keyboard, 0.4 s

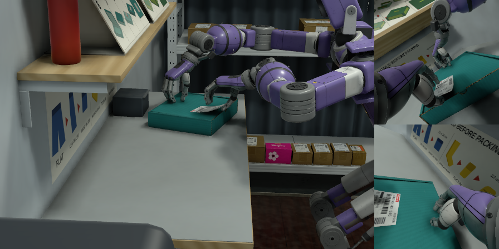R -30 585 1970, 1 100 -5, -90 -1 -44, 20, tips 15 29 124, 21 64 125, 4 64 125, -13 65 121. L 105 567 1853, -39 91 16, 84 43 -35, 34, tips 15 -22 124, 21 -71 126, 4 -72 125, -12 -71 122. Base. Camera 655, 0 33 94, 100 -1 0

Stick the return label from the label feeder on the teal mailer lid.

R> f1 z3 middle -1 1 0 L> a2 f9 s21 k2 l4 x1
